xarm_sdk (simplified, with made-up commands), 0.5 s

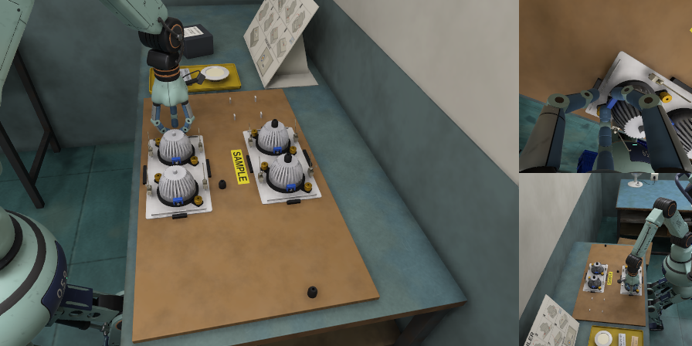R 303 333 56, -1 -1 -100, -4 -100 1, 22, tips 0 -19 146, 17 9 147, -17 9 146. Base. Camera 332 -469 637, 18 70 -69, 98 -21 4
arm.set_servo_cartesian([303.0, 332.5, 56.3, 179.4, 0.3, -2.5])
arm.set_gripper_position(133)
arm.move_thumb(0.0, -18.8, 145.6)
arm.move_index(17.3, 8.7, 146.7)
arm.move_middle(-17.0, 9.2, 146.0)
base.move(0.0, 0.0, 0.0)

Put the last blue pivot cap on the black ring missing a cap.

arm.set_servo_cartesian([302.8, 332.4, 47.2, 179.4, 0.3, -2.5])
arm.set_gripper_position(121)
arm.move_index(16.0, 9.1, 146.8)
arm.move_middle(-14.8, 9.1, 145.2)
